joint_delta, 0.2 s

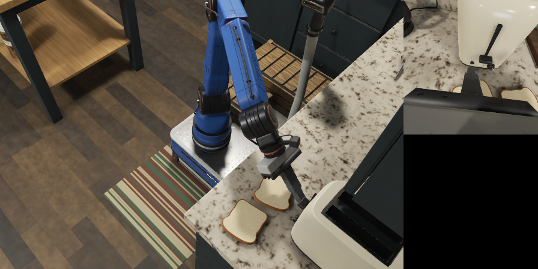R joints -54 1 98 36 47 127, 589 572 39, 0 72 -69, 100 1 0, 0. Camera 1156 701 1042, -42 -40 -81, -71 70 2

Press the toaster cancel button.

R500501499500500500500
